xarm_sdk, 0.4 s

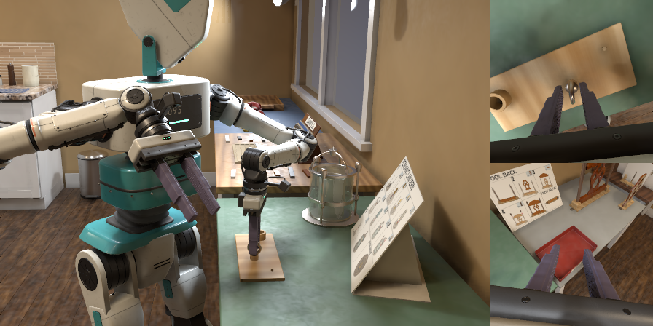R 562 -292 342, 76 -5 -64, -7 -100 0, 42. L 315 140 46, -1 0 -100, 53 -85 -1, 30. Base. Camera 1220 -905 682, -65 71 -27, 74 67 1
right.set_servo_cartesian([562.2, -292.1, 342.0, -179.9, -50.0, -4.3])
right.set_gripper_position(279)
left.set_servo_cartesian([314.8, 140.1, 46.4, -179.6, 0.2, 32.0])
left.set_gripper_position(199)
base.move(0.0, 0.0, 0.0)

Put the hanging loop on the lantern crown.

left.set_servo_cartesian([314.9, 140.4, 47.3, -180.0, 0.1, 32.0])
left.set_gripper_position(0)
